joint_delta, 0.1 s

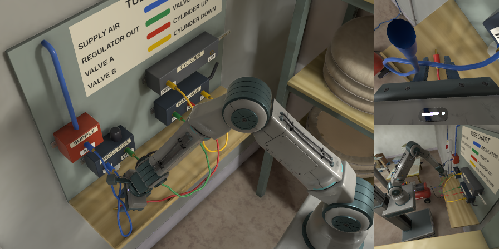R joints -16 42 10 106 -58 6 30, 619 244 50, 45 20 -87, 70 -68 20, 33. Torso joints 509. Base. Camera 52 673 1179, 39 -53 -75, -81 -59 -1

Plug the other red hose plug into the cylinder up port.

R493508488498496488501500 B500500500
